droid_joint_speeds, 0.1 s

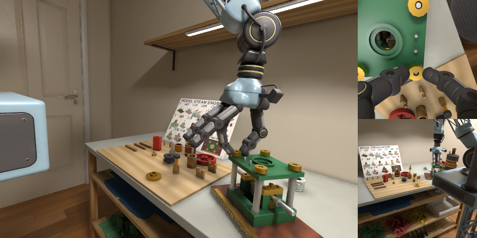R joints -20 38 -49 120 41 46 159, 558 -170 964, -7 5 -100, -82 56 9, 18, tips 0 -24 175, 30 126 155, 0 18 177, -30 126 155. Torso joints 547. Camera 132 -349 1096, 73 66 -15, 68 -74 5

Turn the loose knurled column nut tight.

[0.00, 0.00, 0.00, 0.00, 0.00, 0.00, 0.00, 0.98, 0.000, -0.053, 0.027, 0.000, 0.000, 0.000, 0.000, 0.026, 0.018, 0.000, 0.000, 0.000, 0.000]
